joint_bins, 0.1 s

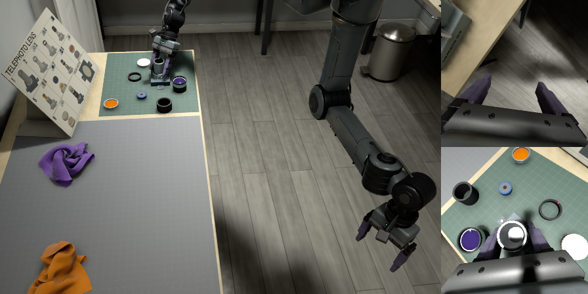R joints 43 78 -119 100 16 -6 -114, 295 -417 53, 47 27 -84, 49 -87 -1, 54. L joints 2 -2 73 102 27 -97 87, 152 622 127, 12 4 -99, 12 -99 -3, 94. Torso joints 599. Base. Camera 773 876 1008, -36 -60 -71, -87 49 4

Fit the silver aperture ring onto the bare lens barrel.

128 128 128 128 128 128 128 192 128 128 128 128 128 128 128 255 128 128 128 128
